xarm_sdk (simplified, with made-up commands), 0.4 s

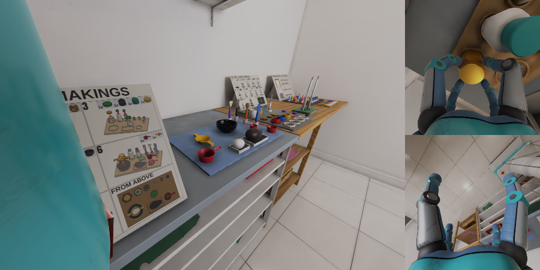R 410 -388 352, 0 0 -100, 1 100 0, 126, tips 0 -73 123, 72 0 123, 0 72 123, -72 0 123. L -55 771 85, 0 0 -100, 100 -1 0, 54, tips 0 33 123, 34 0 123, 0 -34 123, -33 0 123. Base. Head 50 25. Camera 136 70 291, 58 69 -42, 76 -64 0
right.set_servo_cartesian([409.5, -388.5, 351.9, 179.9, -0.2, 179.7])
right.set_gripper_position(850)
right.move_thumb(0.0, -72.6, 123.2)
right.move_index(72.4, 0.0, 123.3)
right.move_middle(0.0, 72.4, 123.3)
right.move_ring(-72.4, 0.0, 123.3)
left.set_servo_cartesian([-54.6, 770.8, 85.1, -179.9, -0.1, 89.3])
left.set_gripper_position(361)
left.move_thumb(0.0, 33.4, 122.9)
left.move_index(33.6, 0.0, 122.9)
left.move_middle(0.0, -33.6, 123.3)
left.move_ring(-33.4, 0.0, 122.7)
base.move(0.0, 0.0, 0.0)
head.move(49.9, 25.0)

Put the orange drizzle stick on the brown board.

right.move_thumb(0.0, -72.5, 123.2)
right.move_middle(0.0, 72.3, 123.3)
right.move_ring(-72.3, 0.0, 123.3)
left.set_servo_cartesian([-46.2, 772.5, 140.7, -179.9, -0.1, 89.3])
left.set_gripper_position(362)
left.move_thumb(0.0, 34.2, 122.8)
left.move_index(34.2, 0.0, 122.9)
left.move_middle(0.0, -33.7, 123.2)
left.move_ring(-32.8, 0.0, 122.6)
base.move(-0.1, 0.0, 0.0)
